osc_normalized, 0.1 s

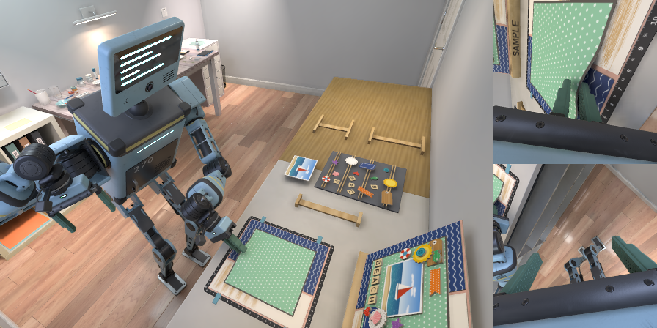R 302 -338 246, 22 13 -97, -48 -85 -22, 110. L 617 -81 31, 74 12 -66, -66 -11 -75, 14. Base. Camera 985 -454 819, -50 60 -63, 80 60 -7

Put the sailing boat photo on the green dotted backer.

[0.000, 0.000, 0.000, 0.000, 0.000, 0.000, -1.00, -0.023, -0.005, 0.001, -0.010, 0.057, 0.000, 0.74, 0.000, 0.000, 0.000]
